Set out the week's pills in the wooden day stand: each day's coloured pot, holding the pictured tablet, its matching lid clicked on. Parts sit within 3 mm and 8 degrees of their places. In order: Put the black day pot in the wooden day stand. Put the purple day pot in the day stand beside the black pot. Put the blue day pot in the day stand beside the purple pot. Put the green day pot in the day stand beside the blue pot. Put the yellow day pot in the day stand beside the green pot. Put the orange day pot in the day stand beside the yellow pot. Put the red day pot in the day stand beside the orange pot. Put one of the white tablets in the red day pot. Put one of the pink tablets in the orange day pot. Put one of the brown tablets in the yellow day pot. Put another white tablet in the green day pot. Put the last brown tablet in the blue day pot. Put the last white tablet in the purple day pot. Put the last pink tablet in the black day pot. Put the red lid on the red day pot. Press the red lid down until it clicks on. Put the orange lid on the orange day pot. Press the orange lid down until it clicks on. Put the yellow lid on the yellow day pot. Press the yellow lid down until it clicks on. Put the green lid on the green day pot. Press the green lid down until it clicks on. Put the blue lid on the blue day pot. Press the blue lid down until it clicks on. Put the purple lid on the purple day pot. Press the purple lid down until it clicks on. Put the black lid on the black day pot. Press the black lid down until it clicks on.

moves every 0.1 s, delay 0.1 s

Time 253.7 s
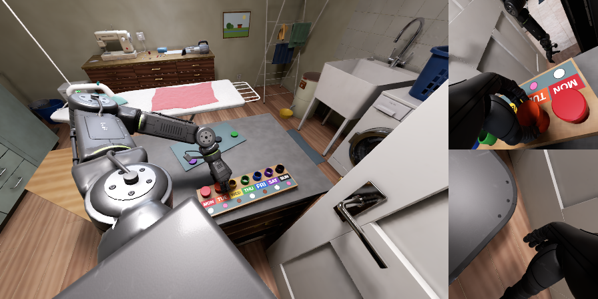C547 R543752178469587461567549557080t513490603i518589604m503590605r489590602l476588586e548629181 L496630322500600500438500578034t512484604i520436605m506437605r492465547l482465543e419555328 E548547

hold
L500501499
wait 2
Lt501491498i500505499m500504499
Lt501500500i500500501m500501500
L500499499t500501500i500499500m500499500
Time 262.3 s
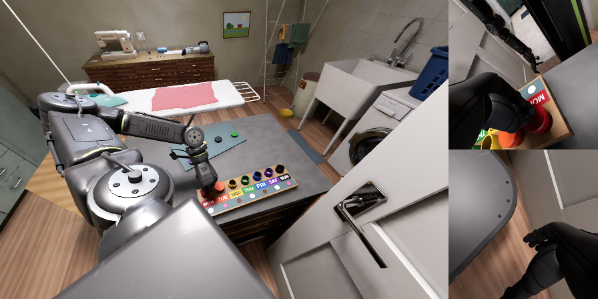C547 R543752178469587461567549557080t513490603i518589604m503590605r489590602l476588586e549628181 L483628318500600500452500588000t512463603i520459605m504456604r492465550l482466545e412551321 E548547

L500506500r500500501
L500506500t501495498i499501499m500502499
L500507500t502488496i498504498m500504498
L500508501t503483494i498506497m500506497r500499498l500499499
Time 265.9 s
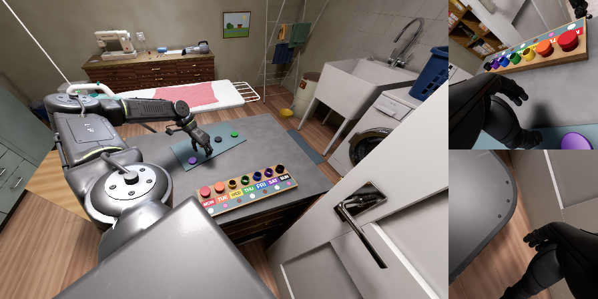C547 R543752178469587461567549557080t513490603i518589604m503590605r489590602l476588586e549629181 L475625368500600499407501536048t513491604i520430606m505430605r491466555l482467550e414552324 E548547

L494503553501477500500
L494507554501478501500
L495513549501480501500
L496517540501484501500
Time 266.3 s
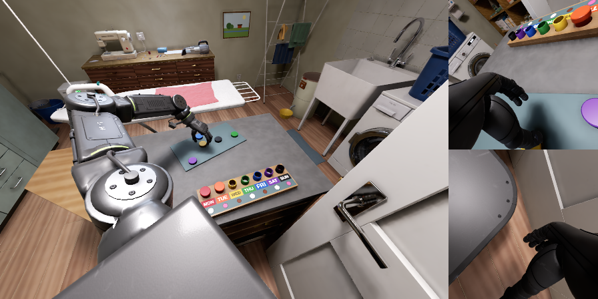C547 R543752178469587461567549557080t513490603i518589604m503590605r489590602l476588586e549629181 L473628386500600498401500511048t513491604i520430606m505430605r492466555l482467550e421555329 E548547

L497517526502489500500
L498515514502493500500
L499509505
hold
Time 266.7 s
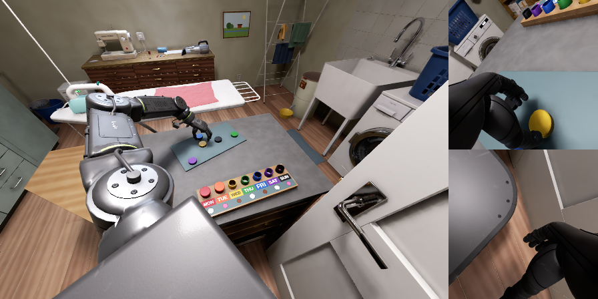C547 R543752178469587461567549557080t513490603i518589604m503590605r489590602l476588586e549629181 L472632391500600500400500504048t513491604i520430606m505430605r492466555l482467550e425557333 E548547

hold
hold
hold
L499504498
L498510498
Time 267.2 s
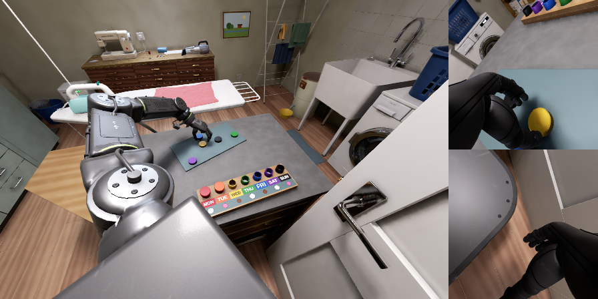C547 R543752178469587461567549557080t513490603i518589604m503590605r489590602l476588586e549629181 L472633391500600500400500503048t513491604i520430606m505430605r492466555l482467550e425557333 E548547

L498514498
L499515499
L499513499
L500509499
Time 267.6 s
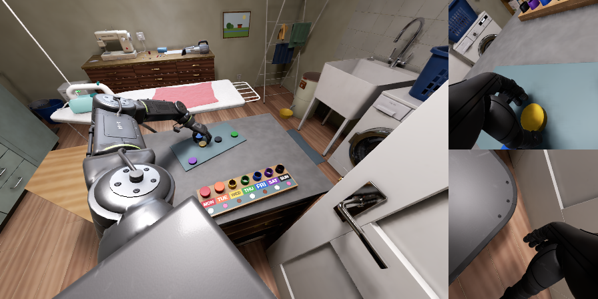C547 R543752178469587461567549557080t513490603i518589604m503590605r489590602l476588586e549629181 L472638391500600500400500503048t513491604i520430606m505430605r492466555l482467550e427559334 E548547

L500505499
L500503499t500496501i500502500m500503500
Lt500494501i500507500m500505500
L500501499t500494500i500510500m500505500
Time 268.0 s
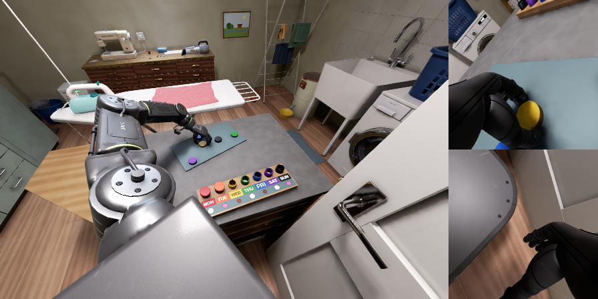C547 R543752178469587461567549557080t513490603i518589604m503590605r489590602l476588586e549629181 L472640391500600500400500503043t513488605i520433606m505433605r492466555l482467550e428559334 E548547

Lt500495500i500505500m500505500
Lt500500499m500505500
Lt500496499i500504499m500501499
Lt501489498i499507498m500503498r500500498l500500499
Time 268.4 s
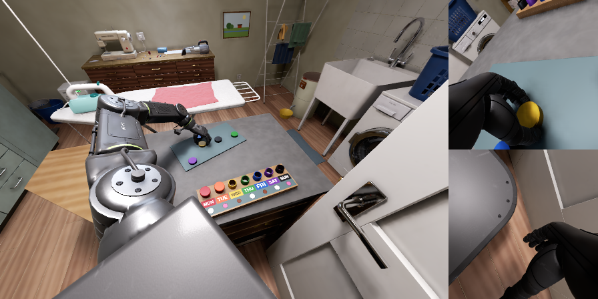C547 R543752178469587461567549557080t513490603i518589604m503590605r489590602l476588586e549629181 L472640391500600500400500503037t513487604i520437606m505437605r492466555l482467550e428560334 E548547

Lt501485498i499508499m500504499l500500498
Lm500505499r500500497l501500498
Ll501500498
Lm500506499r500500498l501500498
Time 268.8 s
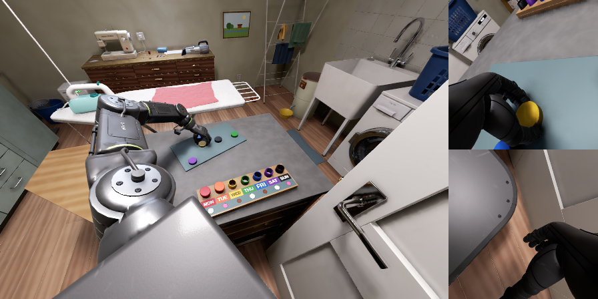C547 R543752178469587461567549557080t513490603i518589604m503590605r489590602l476588586e549629181 L472640391500600500400500503035t513485604i520438606m505437605r492466552l483467547e428560334 E548547

L500499498i499509498r500500498l500500498
Lt501486497r500500498l500500498
Lm500506498r500500498l500500498
Lt501485497r500500498
Lr500499498l500499498
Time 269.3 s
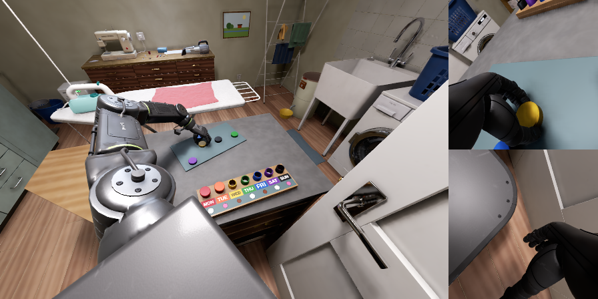C547 R543752178469587461567549557080t513490603i518589604m503590605r489590602l476588586e549629181 L472640391500600500400500503035t513485604i520439606m505437605r492467550l482467545e427559334 E548547

Lt501484497
Lr500499499
L500496499t501483497i499509498m500506498r500499499l500499499
L500492499
L502485497500502500500
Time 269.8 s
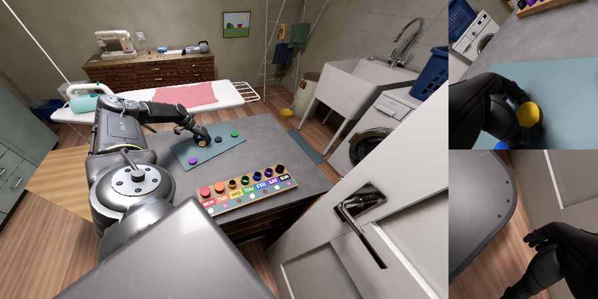C547 R543752178469587461567549557080t513490603i518589604m503590605r489590602l476588586e549629181 L472640391500600500400500503035t512485604i520439605m505437605r492465548l482465543e427559334 E548547

L504476493500504500500
L509469484500508500500t502483497r500499499
L515465473500511500500
L521468462500514500500t502482496i499510498m500507498
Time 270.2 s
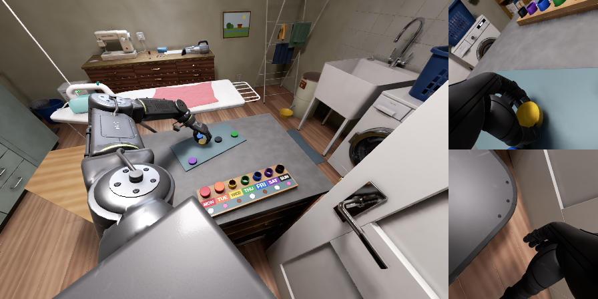C547 R543752178469587461567549557080t513490603i518589604m503590605r489590602l476588586e549629181 L474632388500600500400500509035t512485605i520438605m505437605r492464547l482465543e423556331 E548547

L527475453500517500500
L530485448499519500500
L532493445499520500500
L532497444499520500500
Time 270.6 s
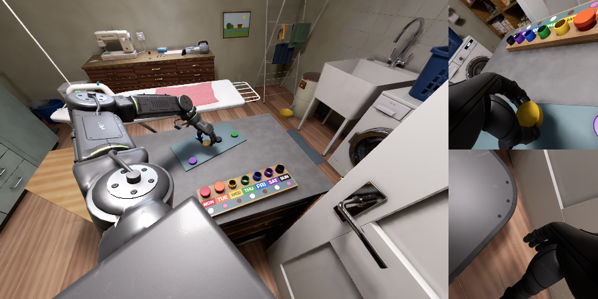C547 R543752178469587461567549557080t513490603i518589604m503590605r489590602l476588586e549629181 L483624372500600501404499529034t512485604i520439606m505437605r492464547l482465543e418553328 E548547

L533499443499521500500
L533499442499521499500
L533500442499520499500
L532500443499519499500
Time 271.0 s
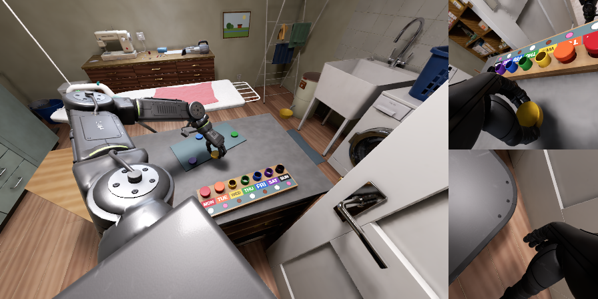C547 R543752178469587461567549557080t513490603i518589604m503590605r489590602l476588586e549629181 L494624353499600501414499552034t512485604i520439606m505437605r492464547l482465543e419554329 E548547

L532500444499518500500
L529500449499515500500
L525499456499512500500
L519499467499508499500
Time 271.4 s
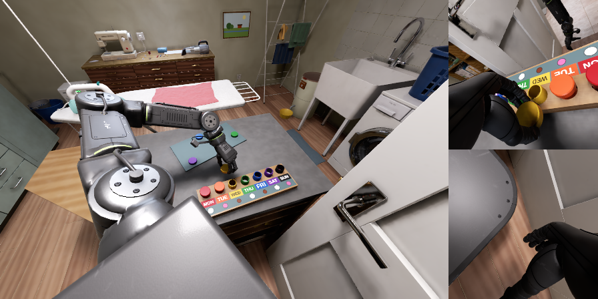C547 R543752178469587461567549557080t513490603i518589604m503590605r489590602l476588586e549629181 L504624335499600501427499568034t512485604i520439606m505437605r492464547l482465543e424556332 E548547

L513499476499505499500
L507500486
L503500492
L501499497500501500500
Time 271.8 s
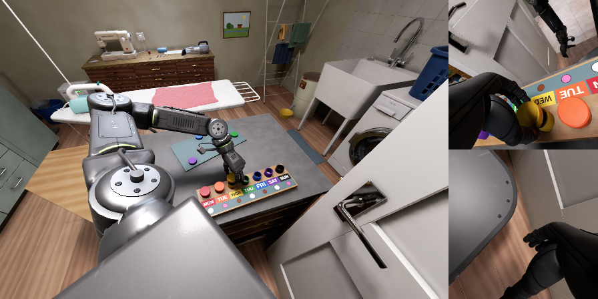C547 R543752178469587461567549557080t513490603i518589604m503590605r489590602l476588586e549629181 L509624327500600500431500572034t512485604i520439606m505437605r492464547l482465543e426557334 E548547

hold
L500499499
hold
L500501499
L500505498
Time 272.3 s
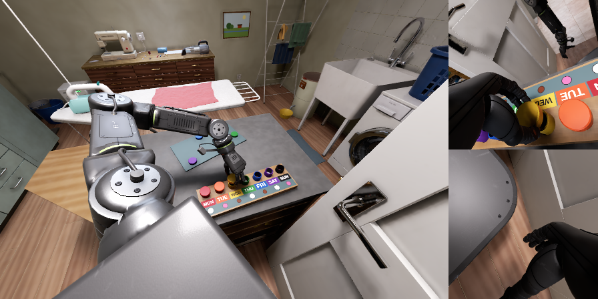C547 R543752178469587461567549557080t513490603i518589604m503590605r489590602l476588586e549629181 L509624327500600500431500573034t512485604i520439606m505437605r492464547l482465543e426557334 E548547

L500511498
L500514498t503482496
L500514499
L500512499
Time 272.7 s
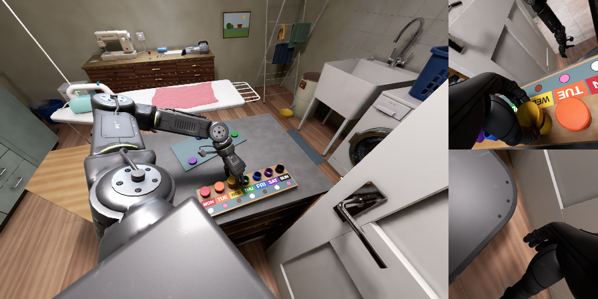C547 R543752178469587461567549557080t513490603i518589604m503590605r489590602l476588586e549629181 L509628327500600500431500573034t513485605i520438606m505437605r492464547l482465543e427558334 E548547

L500510499
L500507499
L500506499
hold
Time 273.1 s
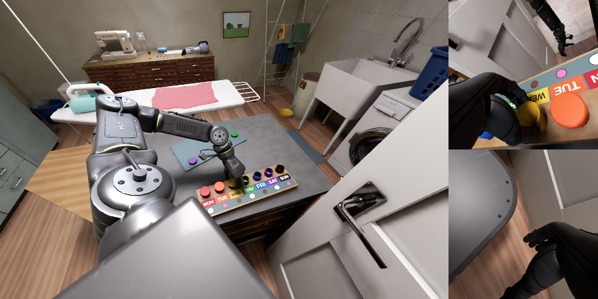C547 R543752178469587461567549557080t513490603i518589604m503590605r489590602l476588586e549629181 L509631327500600500431500573034t514485605i520438606m505437605r492464547l482465543e428559335 E548547

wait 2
L500500499t500491498i499505499m500503499
Lt500501500i500501500m500501500
L500499499i500499500m500499500
L500498499t500501500i500498500m500498500
L500494499t500501500i500497500m500497500
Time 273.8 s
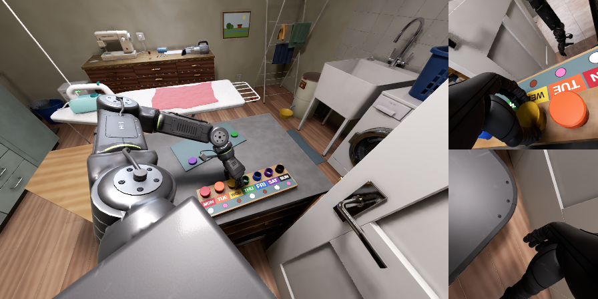C547 R543752178469587461567549557080t513490603i518589604m503590605r489590602l476588586e549629181 L509632327500600500431500573038t514487604i521437606m505436605r492464547l482465543e428559335 E548547

L500489499t500502500i500497500m500497500
L500487499t500503500i500497500
L500488499t499496500i499504500m500502501r500502509l501502507
L500490500t499494500i499506500m500504501
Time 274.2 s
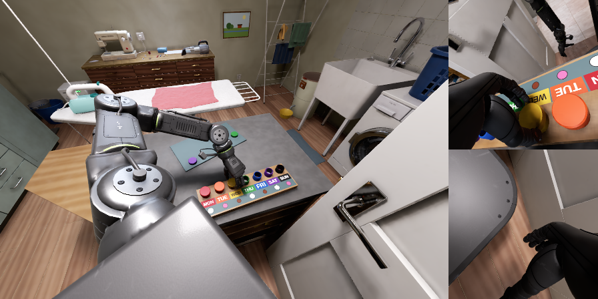C547 R543752178469587461567549557080t513490603i518589604m503590605r489590602l476588586e549629181 L509628327500600500431500573043t513489604i520434606m505433605r492464547l482465543e427558334 E548547

L499492500m500505500l500501506
L499494500t500495500i500506500m500505500
Lt500496500i500506500m500506500
L500499499t500496500i500506500m500505500
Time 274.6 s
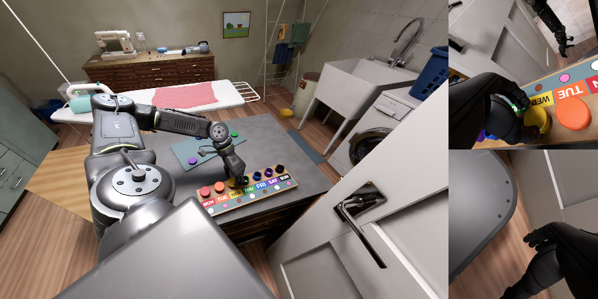C547 R543752178469587461567549557080t513490603i518589604m503590605r489590602l476588586e549629181 L509626327500600500431500573029t513482605i520442606m505439605r492466556l482467550e426558334 E548547

L500501499t500496500i500506500m500505500
L500503499t500496500i500506500m500505500
L500504499t500495500i500506500m500505500
L500504499t500495500i500506500m500506500
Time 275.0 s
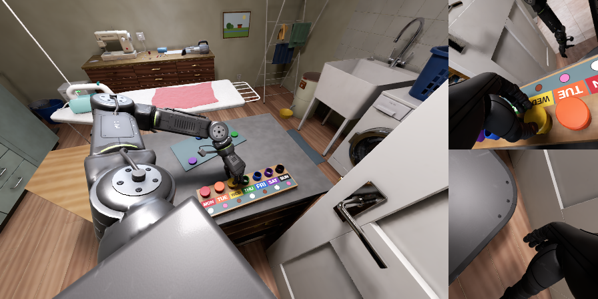C547 R543752178469587461567549557080t513490603i518589604m503590605r489590602l476588586e549629181 L509626327500600500431500573018t513478605i520449606m505446605r492466556l482467550e427558334 E548547

L500504499t500495500i500506500m500506500
L500505499t500495500i500507500m500506500
L500506499t500495500m500506500
L500506499t500495500m500506500
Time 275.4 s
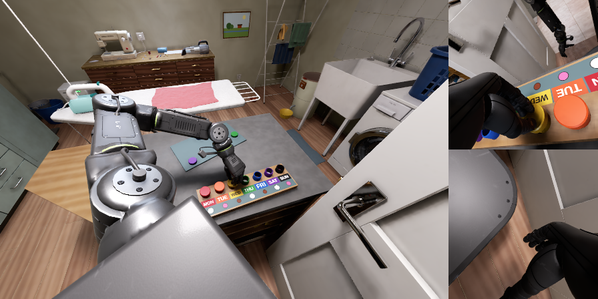C547 R543752178469587461567549557080t513490603i518589604m503590605r489590602l476588586e549629181 L509628327500600500431500573005t513472605i520456606m505453606r492466556l482467550e427558334 E548547

L500506499t500494500
L500508499t499494500
L499509499t500495499
L500510500t500491497i499502499m500503498r500500499
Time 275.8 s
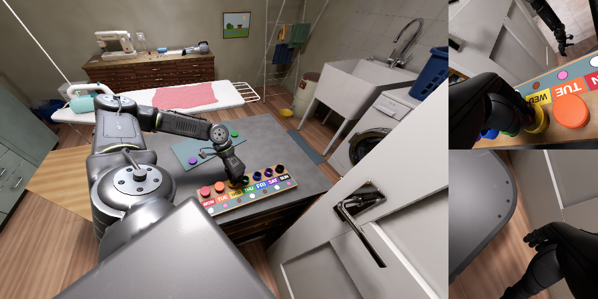C547 R543752178469587462567549557080t513490603i518589604m503590605r489590602l476588586e549629182 L509629327500600500431500573000t513468605i520460605m505458605r492466556l482467550e428559335 E548547

L500511500t501489496i499503499m499504498r500500498l500500498
L500512500t502482493i498506497m499507496r500500497l501500498
L500513499t502482493i498507497m499508496
Lr500500498l501499498
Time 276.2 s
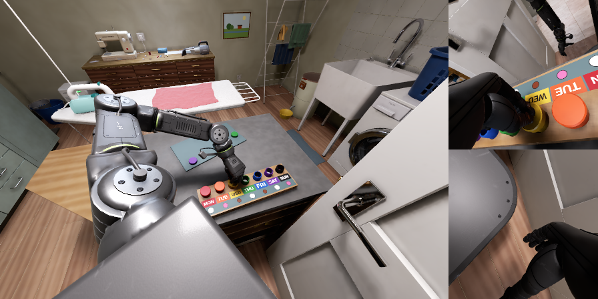C547 R543752179469587462567549557080t513490603i518589604m503590605r489590602l476588586e549629182 L509629328500600501431499573000t512464604i519460605m505460604r492466553l482467548e428559335 E548547

L500514500r500500498
Lr500500498l500500498
Lr500500498l500500498
hold
Lr500500498l500500498
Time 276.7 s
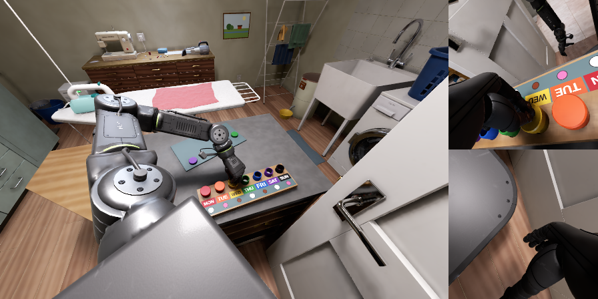C547 R543752179469587462567548557080t513490603i518589604m503590605r489590602l476588586e549629182 L509629328500600501431500573000t512463604i519460605m505460604r492466549l482466544e428559336 E548547

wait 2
L500509501r499499498l500499499
L500504501
L502502501
L504500501t502485493r500499499l500499499
L505496501t502486494m499506496
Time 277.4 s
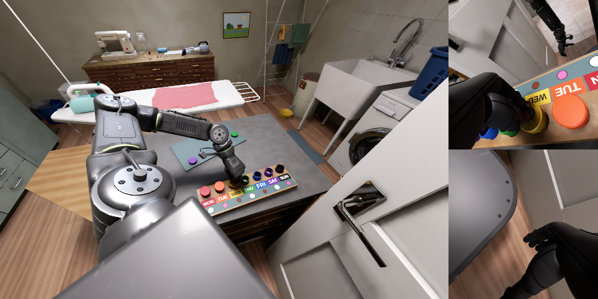C547 R543752178469587461567549557080t513490603i518589604m503590605r489590602l476588586e549629181 L509629327500600500431500573000t513463604i519460605m505460605r491465547l482465543e428559335 E548547

L504491501r500499500
L502487500m499506496r500499500
L501487500
L500491504500498500500t501495497i500498500m500498499r500500501l500500501
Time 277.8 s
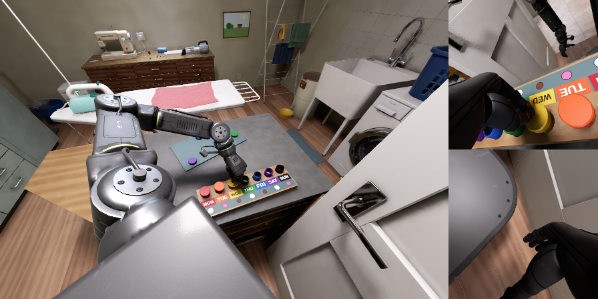C547 R543752178469587461567549557080t513490603i518589604m503590605r489590602l476588586e549628181 L510626327500600500431500573000t512463604i519459605m505460604r492464547l482465543e428558335 E548547

L500495510500496500500t500514501i503484501m501487501r500501503l501502504
L501498522500492500500t500526501i502474501m501472502r500502507l501502506
L502500532500489500500t500527501i500476499m500476501
L503500542500484500500i499485499m500483500l500501503
